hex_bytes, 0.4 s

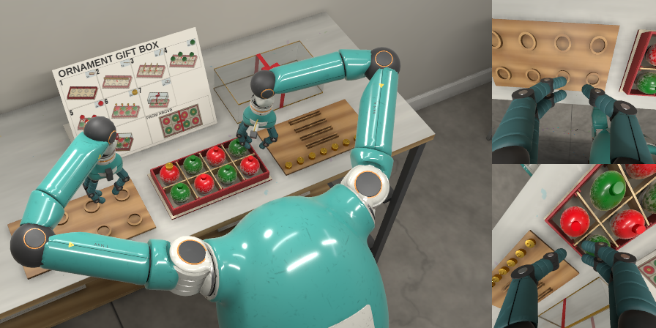R 102 1447 1213, -3 100 1, -98 -3 19, 22, tips 0 -20 145, 12 19 146, -12 19 147. L -280 1410 1001, -3 100 -1, 88 4 47, 23, tips 0 21 145, 12 -19 146, -12 -19 147. Base. Camera 1543, 4 79 62, 100 -5 0

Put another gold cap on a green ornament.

5A13C58918147D6B5CD36800800800800800800800800800800800800800800800D25800800800800800800800800800800800800
